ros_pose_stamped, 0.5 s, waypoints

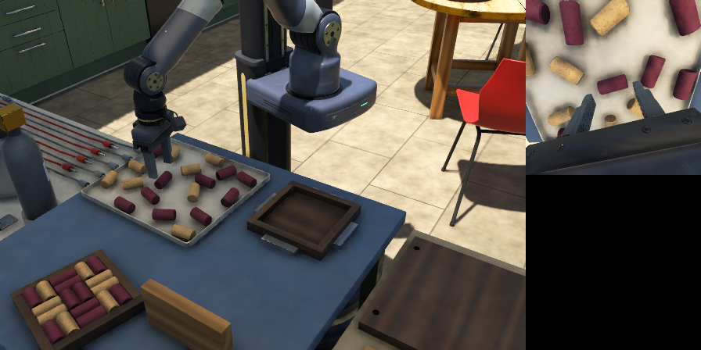R 85 -525 57, 0 0 -100, 51 -86 0, 58. Base. Camera 1019 -954 692, -65 51 -56, 63 77 -3
pose: {position: {x: 0.0846, y: -0.5251, z: 0.0567}, orientation: {x: 0.965, y: 0.263, z: -0.002, w: 0.002}}
gripper: {position: 0.0583}
base: {forward: 0.0000, left: 0.0000, turn_left: 0.000}

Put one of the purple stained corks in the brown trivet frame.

pose: {position: {x: 0.0854, y: -0.5240, z: 0.0329}, orientation: {x: 0.965, y: 0.263, z: -0.002, w: 0.001}}
